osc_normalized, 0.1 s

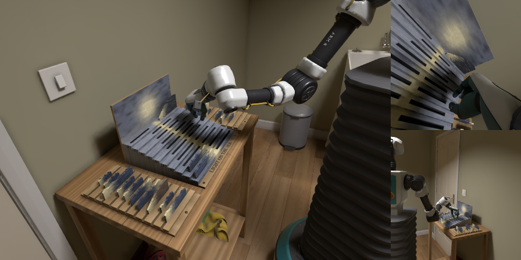R 431 -475 939, -25 -20 -95, 32 -94 12, 4, tips 15 33 124, 16 61 125, 7 43 74, -9 40 66, -22 39 59. Base. Camera 856 182 1354, -45 -73 -52, -83 55 -6

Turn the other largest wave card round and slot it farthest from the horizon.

[-0.108, -0.138, -0.010, -0.010, 0.012, 0.018, 0.91, 0.000, 0.000, 0.000, 0.000, 0.000, 0.000, 0.000, 0.000, 0.000, 0.000, 0.000, 0.000, 0.000, 0.000, 0.000, 0.000, 0.000, 0.000]
